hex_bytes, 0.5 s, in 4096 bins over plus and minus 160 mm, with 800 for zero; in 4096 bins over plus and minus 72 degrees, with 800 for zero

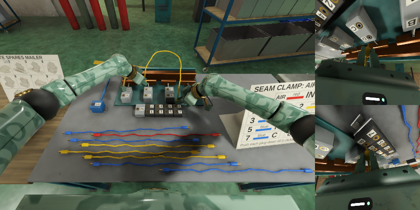R 110 484 409, -50 81 29, -50 0 -86, 14. L -75 456 522, 41 82 41, -71 0 70, 14. Base. Head 0 52. Camera 573, 0 78 62, 100 0 0

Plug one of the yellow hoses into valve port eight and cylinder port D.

800800800800800800FFF82880984E800800800FFC800800800800800
